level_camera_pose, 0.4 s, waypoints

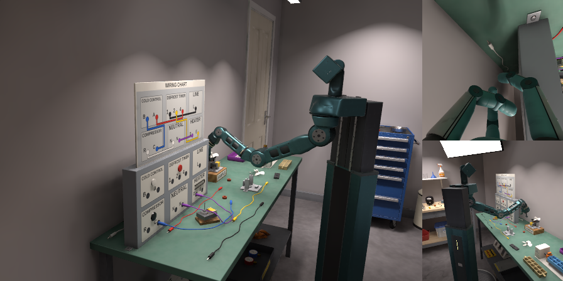R -93 516 1715, -55 62 -56, 41 -37 -83, 30, tips 0 30 107, 17 10 152, -17 10 152. Base. Camera 1504, 1 21 98, 100 -3 0
R477629679445562444541463417030t500500500i500500500m500500500 B500500500

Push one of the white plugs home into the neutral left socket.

R469649674446564445539462416029i500499500
